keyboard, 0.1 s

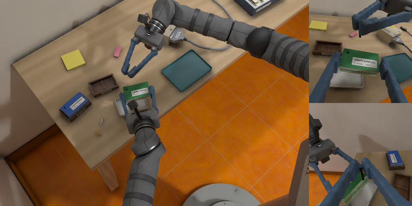R -59 840 531, -51 29 -81, -83 8 55, 7. L -27 899 477, -15 41 90, 97 -11 22, 89. Camera 1773, 3 90 44, 100 -3 0

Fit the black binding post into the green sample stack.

R> f2 s5 k1 q1 j1 x7 L> r1 s1 x9
